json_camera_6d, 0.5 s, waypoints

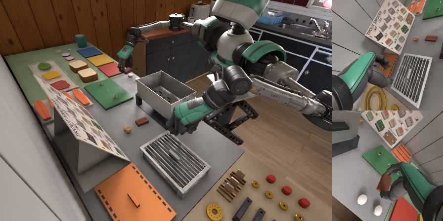R -243 -258 1091, -6 76 65, -55 52 -66, 54, tips 15 11 124, 24 80 125, 7 81 125, -10 40 59, -21 40 53. L 54 62 555, -6 76 64, 100 2 7, 30, tips 15 -24 124, 24 -69 125, 6 -69 125, -10 -40 66, -21 -39 59. Base. Camera 638, 7 -76 -65
{"right": {"position": [-0.243, -0.258, 1.091], "rotation": [0.833, 0.399, -0.383, -0.549, 0.517, -0.656], "gripper": 0.054, "thumb": [0.015, 0.011, 0.124], "index": [0.024, 0.080, 0.125], "middle": [0.007, 0.081, 0.125], "ring": [-0.010, 0.040, 0.059], "little": [-0.021, 0.040, 0.053]}, "left": {"position": [0.054, 0.062, 0.555], "rotation": [-0.045, -0.648, 0.761, 0.997, 0.018, 0.074], "gripper": 0.030, "thumb": [0.015, -0.024, 0.124], "index": [0.024, -0.069, 0.125], "middle": [0.006, -0.069, 0.125], "ring": [-0.010, -0.040, 0.066], "little": [-0.021, -0.039, 0.059]}, "base": [0.000, 0.000, 0.000]}

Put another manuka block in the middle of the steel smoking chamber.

{"right": {"position": [-0.173, -0.261, 0.997], "rotation": [0.832, 0.392, -0.392, -0.552, 0.519, -0.653], "gripper": 0.040, "thumb": [0.017, 0.042, 0.118], "index": [0.022, 0.065, 0.123], "middle": [0.006, 0.065, 0.122], "ring": [-0.010, 0.041, 0.057], "little": [-0.021, 0.041, 0.052]}, "left": {"position": [0.055, 0.063, 0.555], "rotation": [-0.045, -0.645, 0.763, 0.997, 0.014, 0.071], "gripper": 0.031, "thumb": [0.015, -0.023, 0.124], "index": [0.024, -0.069, 0.125], "middle": [0.006, -0.069, 0.125], "ring": [-0.010, -0.040, 0.066], "little": [-0.021, -0.039, 0.059]}, "base": [0.000, 0.000, 0.000]}
